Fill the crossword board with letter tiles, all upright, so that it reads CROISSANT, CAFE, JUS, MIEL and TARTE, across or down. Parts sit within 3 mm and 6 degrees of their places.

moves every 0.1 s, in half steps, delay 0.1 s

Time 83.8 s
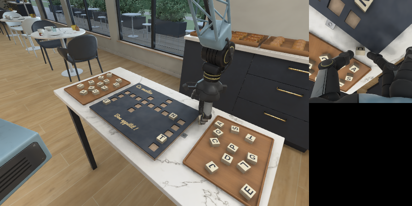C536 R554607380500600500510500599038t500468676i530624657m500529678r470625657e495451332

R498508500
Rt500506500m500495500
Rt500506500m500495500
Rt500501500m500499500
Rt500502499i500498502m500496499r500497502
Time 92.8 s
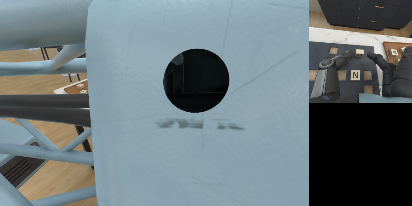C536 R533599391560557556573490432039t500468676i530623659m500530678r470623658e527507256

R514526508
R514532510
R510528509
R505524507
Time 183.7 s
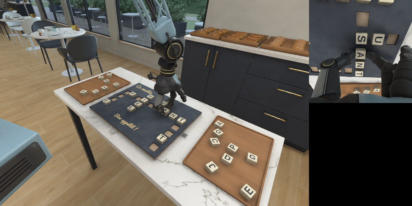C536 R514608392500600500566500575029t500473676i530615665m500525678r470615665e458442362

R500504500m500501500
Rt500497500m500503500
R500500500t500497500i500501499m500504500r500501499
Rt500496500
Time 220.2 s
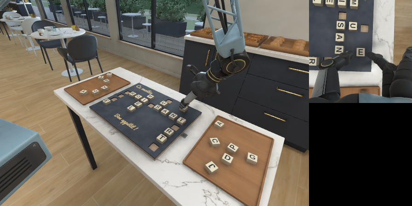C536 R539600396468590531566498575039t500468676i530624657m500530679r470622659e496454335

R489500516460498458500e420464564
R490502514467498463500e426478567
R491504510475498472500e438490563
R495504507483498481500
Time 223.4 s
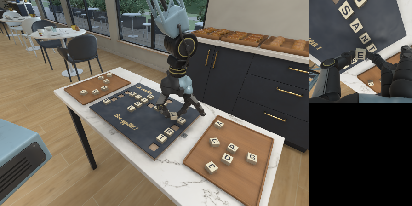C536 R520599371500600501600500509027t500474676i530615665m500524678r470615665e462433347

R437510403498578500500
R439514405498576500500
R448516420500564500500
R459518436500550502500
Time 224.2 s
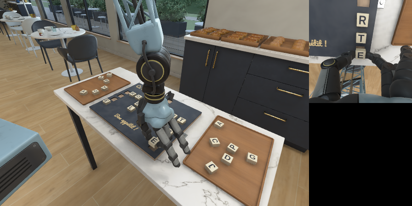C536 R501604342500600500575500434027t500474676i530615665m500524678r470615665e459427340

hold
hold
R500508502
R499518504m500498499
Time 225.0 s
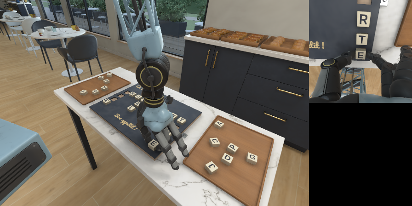C536 R501608343500600500576500435029t500473676i530615665m500525678r470615665e462429341

R500502500m500501500
Rt500496500m500503500
Rt500493500m500504500
Rt500493500
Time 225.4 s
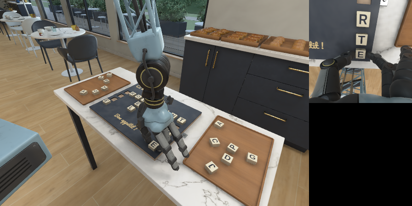C536 R501608342500600500576500434031t500472676i530615665m500527678r470615665e463430341

Rt500493501
R500498500
R500494500t500496501
R502486500t500499500i500502499r500502499
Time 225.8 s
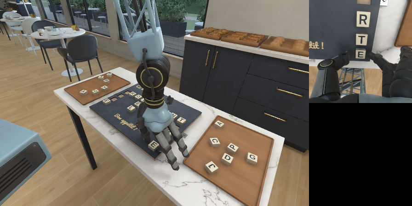C536 R501608342500600500576500434040t500466676i530615665m500530678r470615665e463430341

R508476497500502500500t500502500i500505496r500505496
R521472490500504500500i500507494r500507494
R538472483500508500500i500506494r500506495
R558476474500512500500t500502500i500505495r500503497
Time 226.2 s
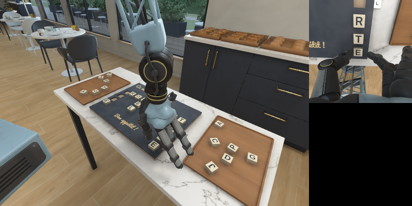C536 R504603341500600500574500433040t500467676i530620661m500530678r470618663e460427340

R579482464500516500500r500504497
R595490460500520500500i500502498r500505496
R602500456500522500500r500505496
R602508454500522500500i500501500r500505496
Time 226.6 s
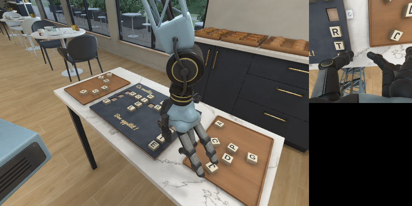C536 R521600334500600500565500424038t500468676i530624657m500530678r470621660e464429339

R602512454500522500500r500502498
R593514460500520498500
R578516467500516498500
R557514476500510498500
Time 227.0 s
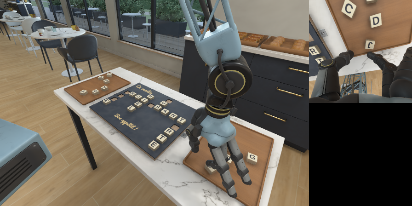C536 R540602326499600500554501416038t500468676i530625657m500530678r470624658e477437339

R536510484500506498500
R519506491500504498500
R506502497
hold
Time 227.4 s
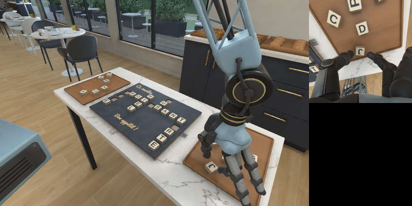C536 R549605322500600500548500413038t500468676i530625657m500530678r470624657e483442338

hold
hold
R498512500
R496522501500498500500
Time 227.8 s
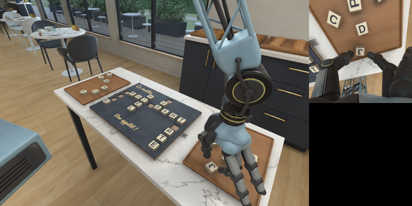C536 R549605322500600500549500413038t500468676i530625657m500530678r470624657e483442338

R496526501
R498522498t500503500m500498500
R498516498t500506500m500494500
R500508500
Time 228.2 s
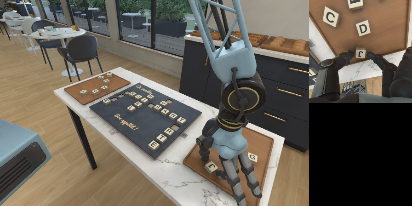C536 R549610322500600500549500413036t500469676i530625657m500529678r470624657e485445338

Rt500506500m500494500
R500500500t500506500m500494500
Rt500502499m500497499
Rt500502499i500498502m500496498r500496503
R500498500i500496503r500494505
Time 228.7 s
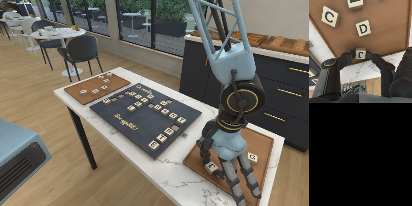C536 R549611322500600500549500413027t500474677i530625657m500524679r470624657e486445338

R500492500i500496504r500493506
R500484500500498500500i500497503r500494505
R499474504500494500500i500495504
R496466511500490500500i500497502r500497502
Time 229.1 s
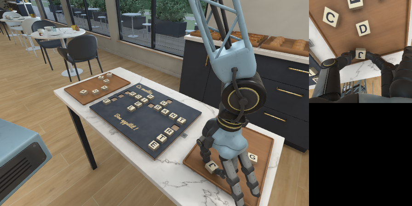C536 R549609322500600500550500413027t500474676i530621660m500524678r470618663e485444338

R492462524500476500500
R488464538500458500500
R483472558498440500500
R480480572498426502500
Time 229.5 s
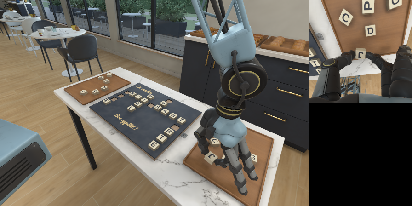C536 R547602327500600500565500424027t500474676i530613667m500524678r470615665e480439337

R477490581498416502500
R476496585500412500500
R474500588502410500500
R474500588500410502500e491498508
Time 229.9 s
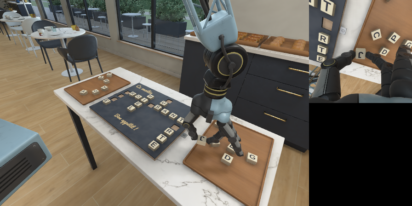C536 R542599343500600500597500474027t500474676i530612667m500524678r470615665e475436338

R476500587500410502500e494500511
R476500587500410500500
R476500585500410500500
R476500585500410502500
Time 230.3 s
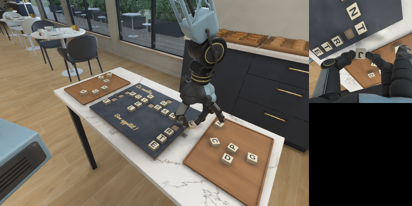C536 R537599362500600500591500541027t500474676i530612667m500524678r470615665e473436340

R474500588500412502500
R474500586502412500500
R474500586502410500500
R476500585500410500500
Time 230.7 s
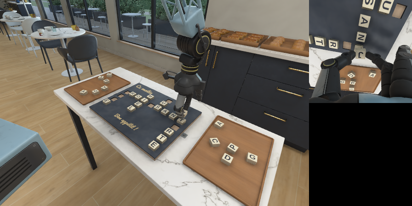C536 R532599378500600499553501584027t500474676i530612667m500524678r470615665e474437342

R476502587500410500500
R474506588502410500500
R474512584502412502500
R477514579500416500500
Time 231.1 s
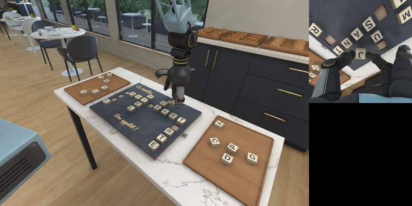C536 R526599399500600500480500598027t500474676i530612667m500524678r470615665e477441344

R481516570500428500500
R483514558502444500500
R490512536502462500500
R493508521502478500500
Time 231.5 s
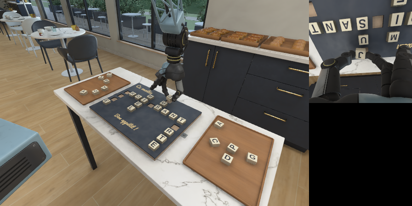C536 R522602414500600500432500573027t500474676i530612667m500524678r470615665e481447348

R496504511502490500500
hold
R500500498500500500500
hold
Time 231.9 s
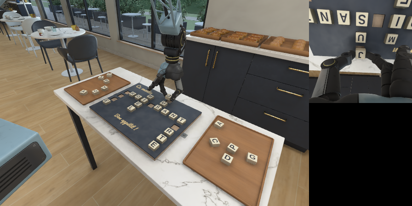C536 R521604417500600500425500566027t500474676i530612667m500524678r470615665e482449349

hold
R502508498500500500500
R502516498500498500500i500505496m500498500
R502520498t500501500i500502499m500499500
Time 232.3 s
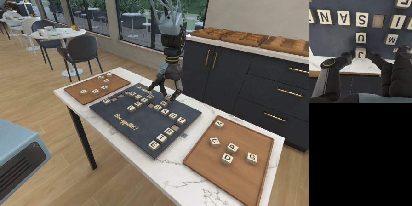C536 R521604416500600500424500566027t500474676i530612667m500524678r470615665e482449349

R500518498t500499500i500501500m500501500
R498512498
R500506500t500498500m500501500
R500502500m500501500
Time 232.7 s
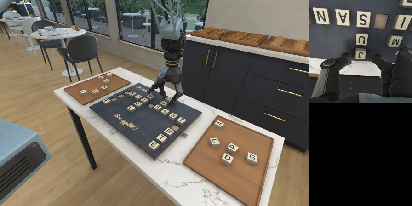C536 R521608416500600500424500565029t500473676i530613667m500525678r470615665e484451350

Rt500496500m500503500
Rt500494500m500504500
Rt500493500
Rt500494500m500503500
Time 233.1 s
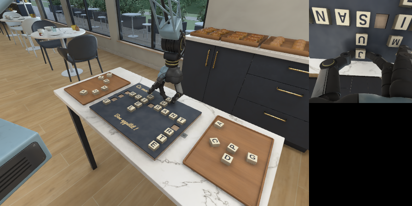C536 R521608416500600500424500565033t500471676i530612668m500527678r470615665e484452350

R500498500t500495500m500503500
R500494500
R502486498500502500500t500499500i500504497m500501500r500502498
R507476495500506500500t500502500i500508494m500499500r500506495
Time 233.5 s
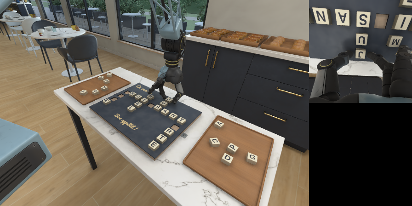C536 R521608416500600500424500565041t500466676i530612668m500530678r470615665e484451350

R518472485500516500500t500503500i500510492r500508494
R532472472500530500500i500509492r500507495
R552476457500548500500t500502500i500505495r500505496
R570480444500566500500i500504496
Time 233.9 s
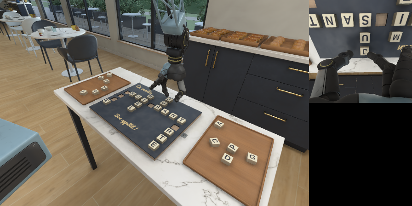C536 R525602413500600500433500574040t500467676i530620661m500530678r470623659e482448347

R582488431500576500500i500503497
R587494424500582500500i500503497r500503497
R590500422500586500500
R593506423500586500500i500503497
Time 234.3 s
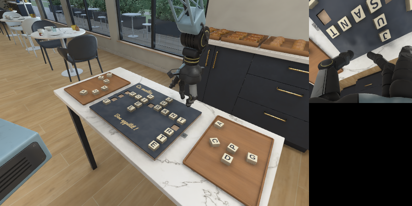C536 R541600399500600500480500598038t500468676i530618663m500530678r470622660e484447343

R591510424500586500500i500504497
R587512424500584500500
R578514432500574498500
R566516444500562498500i500505496
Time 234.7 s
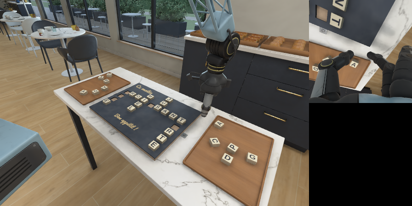C536 R560601383499600500544500590038t500468676i530618663m500530678r470622659e490451341

R550514459500546498500i500505495
R530510473500528500500i500504496
R516506487500514500500
R505502495500506498500
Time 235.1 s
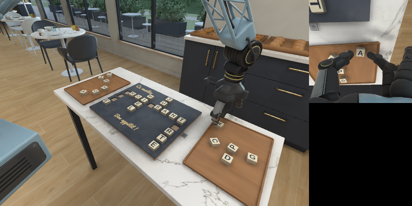C536 R572604374499600500573500569038t500468676i530623658m500530678r470622659e495456340

R500500500
hold
hold
R500512500
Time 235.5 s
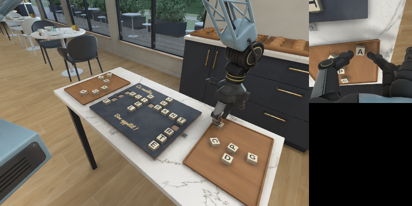C536 R572605373500600500575500567038t500468676i530624657m500530678r470622659e495456341

R502522500
R502526500
R500522500t500502500m500498500r500502498
R500514500t500505500m500495500
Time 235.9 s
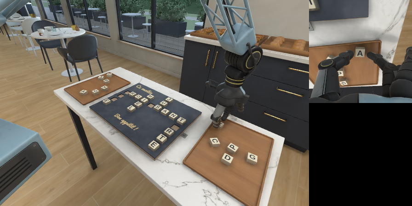C536 R573608373500600500575500567038t500468676i530624657m500530678r470622659e496459341

R500508500t500505500m500495500
Rt500505500m500495500r500503497
Rt500505500m500495500
Rt500505500m500495500
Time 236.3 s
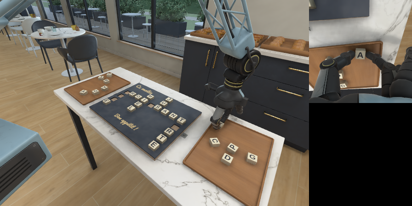C536 R573611373500600500575500567029t500472676i530624657m500525678r470621660e497460342

Rt500502499i500499501m500497499r500503497
Ri500495504m500497498r500501499
R500494500i500494505r500499500
R500484500i500494505
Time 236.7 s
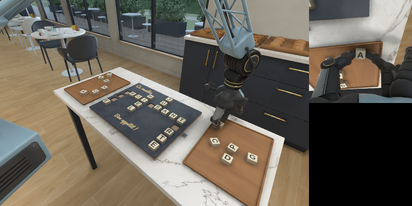C536 R573611373500600500574500567027t500474676i530622659m500524678r470620661e497460342

R494472499500504500500i500495504r500500499
R488464498500512500500
R471462497500526500500i500497503r500504497
R450464494500540500500
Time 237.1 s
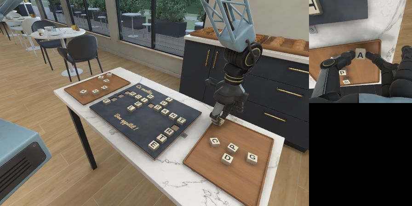C536 R571605373500600500579500562027t500474676i530617663m500524678r470614666e494456341

R428468494500558500500
R412478493500574500500i500501499m500497500
R401492490500584502500i500503497
R394502487500590502500
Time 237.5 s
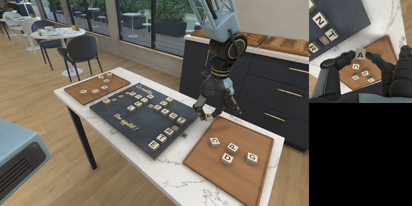C536 R555599371501600500598499520027t500474676i530616665m500524678r470619662e482446345

R394510487500590500500i500499500m500497499
R399514491500584500500i500497502
R414516492500572502500
R432514493498558502500
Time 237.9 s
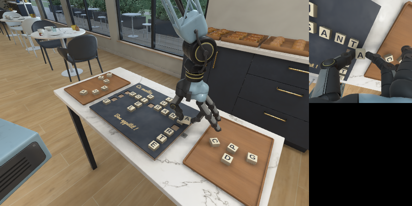C536 R533601369501600501590500457027t500474676i530616664m500524678r470619662e467439352

R453512496498540502500
R471508499500524500500
R488504498500510500500
hold
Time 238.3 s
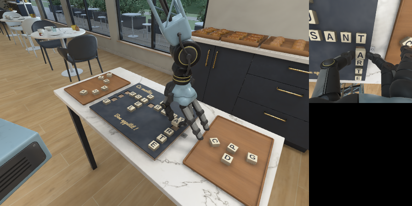C536 R524603368501600500575500434027t500473676i530615665m500524678r470619662e461438356

hold
hold
R500510500
R500520502
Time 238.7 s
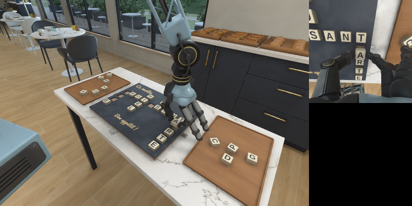C536 R524604368500600500575500434027t500474676i530615665m500524678r470619662e461438356

R500524502500502500500t500501500m500499500
R500518500t500499500m500501500
R500512500
Rt500498500m500501500
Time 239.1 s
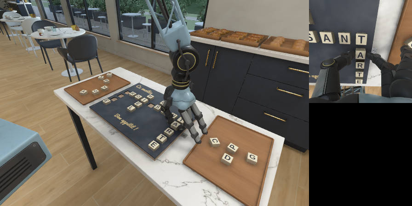C536 R524608368500600500575500433029t500473676i530615665m500525678r470619662e463441357

R500502500m500501500
Rt500496500m500503500
Rt500496500m500504500
Rt500495500m500503500
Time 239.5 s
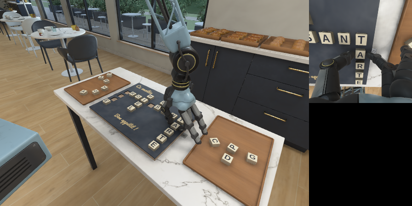C536 R524608368500600500575500433032t500471675i530615665m500527678r470619662e464441357

hold
R500496500t500497500
R500490500
R506480497500496500500t500500501i500503498r500502498
